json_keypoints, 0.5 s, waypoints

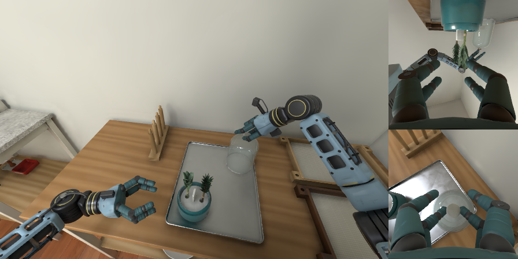R 614 -117 197, 36 50 -79, 81 -58 0, 51, tips 19 -33 131, 19 34 131, -19 19 130, -19 -19 130. L 329 172 152, 27 -96 -3, 96 27 0, 47, tips 19 31 131, 19 -31 131, -19 -31 131, -19 31 131. Base. Camera 136 13 605, 74 11 -66, 15 -99 0
{"right": {"points": [570.6, -177.1, 291.5, 584.7, -96.5, 196.8, 642.4, -138.0, 196.7], "thumb": [18.6, -33.4, 130.8], "index": [18.6, 33.9, 131.0], "middle": [-18.6, 18.6, 129.7], "ring": [-18.6, -18.6, 129.7]}, "left": {"points": [296.0, 287.1, 155.6, 360.8, 180.8, 152.3, 296.8, 162.6, 152.3], "thumb": [18.6, 31.3, 131.0], "index": [18.6, -31.4, 131.2], "middle": [-18.6, -31.1, 130.7], "ring": [-18.6, 31.1, 130.6]}, "base": [0.0, 0.0, 0.000]}

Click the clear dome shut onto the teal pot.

{"right": {"points": [571.3, -177.4, 356.9, 585.2, -96.7, 262.2, 643.3, -138.5, 262.1], "thumb": [18.6, -33.6, 130.8], "index": [18.6, 34.2, 131.0], "middle": [-18.6, -2.2, 120.7], "ring": [-18.6, 2.2, 120.7]}, "left": {"points": [295.9, 287.1, 154.9, 360.7, 180.9, 152.3, 296.8, 162.7, 152.3], "thumb": [18.6, 31.4, 130.5], "index": [18.6, -31.4, 131.4], "middle": [-18.6, -31.8, 130.7], "ring": [-18.6, 32.0, 130.7]}, "base": [-0.1, -0.2, 0.000]}
